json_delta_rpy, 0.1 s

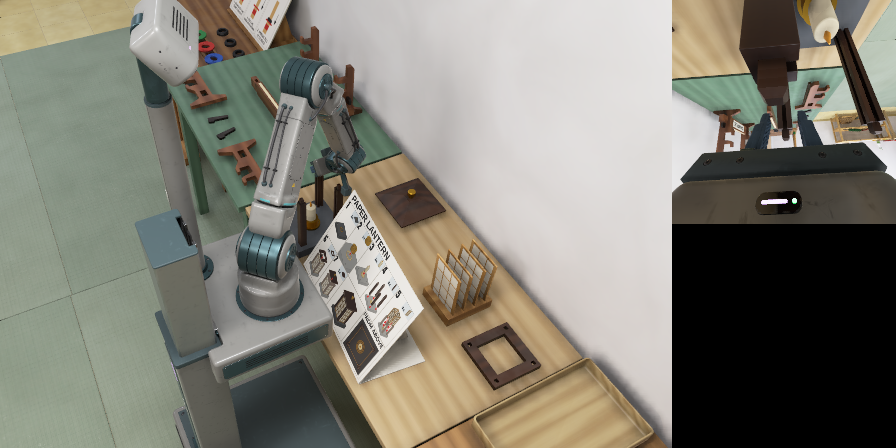R 386 378 201, -3 69 -72, -100 -4 1, 38. Base. Camera -248 -878 1498, 32 59 -74, 89 -46 2

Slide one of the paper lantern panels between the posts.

{"arm": {"position": {"x": 0.3, "y": -3.7, "z": 7.0}}}
